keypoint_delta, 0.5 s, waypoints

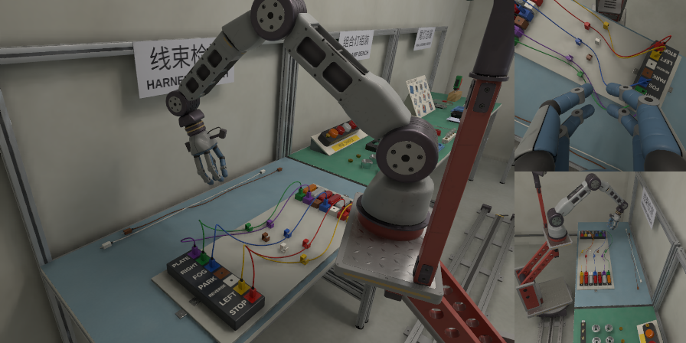R -110 484 941, 40 90 -16, -25 -6 -97, 18, tips 19 -17 147, 18 17 147, -18 17 147, -18 -17 147. Base. Camera 1527, 1 44 90, 100 -3 0

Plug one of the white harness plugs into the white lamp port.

R560501619462513473422512485t500500500i500500500m500500501r500500500 B500500500
